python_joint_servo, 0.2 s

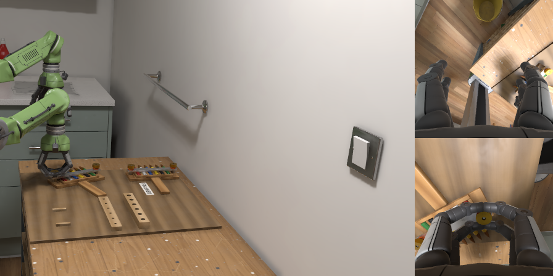R joints -46 12 28 64 133 130 3, 410 146 41, 0 0 -100, -100 7 0, 0, tips 19 -4 130, 18 4 130, -18 5 131, -18 -4 130. L joints 35 -17 92 38 120 148 -143, 422 441 191, 0 0 -100, 68 -73 0, 126, tips 18 74 147, 18 -74 147, -18 -74 147, -18 74 147. Torso joints 771. Base. Camera 222 -1593 701, 37 89 -27, 93 -36 9
right.servo_j([-0.806, 0.201, 0.495, 1.112, 2.319, 2.274, 0.057])
right.gripper.move(0.000)
right.move_thumb(0.019, -0.004, 0.130)
right.move_index(0.018, 0.004, 0.130)
right.move_middle(-0.018, 0.005, 0.131)
right.move_ring(-0.018, -0.004, 0.130)
left.servo_j([0.618, -0.302, 1.613, 0.659, 2.089, 2.587, -2.490])
left.gripper.move(0.126)
left.move_thumb(0.018, 0.074, 0.147)
left.move_index(0.018, -0.074, 0.147)
left.move_middle(-0.018, -0.074, 0.147)
left.move_ring(-0.018, 0.074, 0.147)
torso.move(0.771)
base.move(0.000, 0.000, 0.000)

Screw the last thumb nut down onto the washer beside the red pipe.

right.servo_j([-0.807, 0.228, 0.434, 1.159, 2.305, 2.296, 0.549])
right.move_thumb(0.019, 0.013, 0.116)
right.move_index(0.018, -0.021, 0.108)
right.move_middle(-0.018, -0.021, 0.108)
right.move_ring(-0.018, 0.021, 0.108)
